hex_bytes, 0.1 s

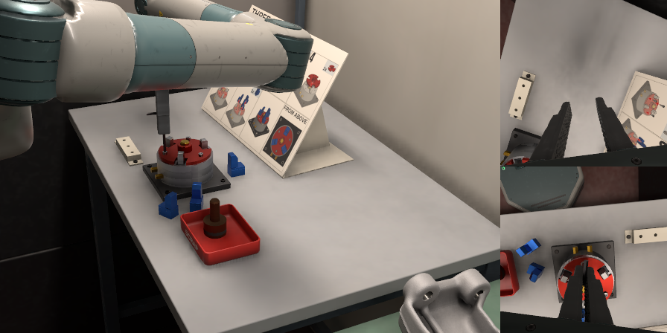R -170 600 1268, 0 100 0, -19 0 98, 5. L -179 587 1539, 0 100 0, 58 0 81, 39. Base. Camera 735, 1 48 88, 100 -1 0

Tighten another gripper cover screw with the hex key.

800800800800800800FFF800800800800800800B13800800800
